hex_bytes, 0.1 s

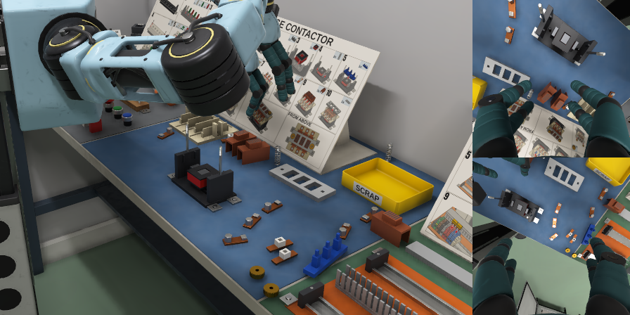R 39 392 1026, -1 100 0, 91 1 -41, 112, tips 19 -66 131, 19 66 131, -19 66 131, -19 -66 131. L 15 511 1214, 0 100 0, -93 0 37, 57, tips 19 36 131, 19 -37 131, -19 -36 131, -19 36 131. Base. Camera 681, 1 47 88, 100 -3 0

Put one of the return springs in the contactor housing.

8008008008008008000008008008008008008008008008008008008008008008008008008007EA8008008008008008008008008008008008008EE83A7F2
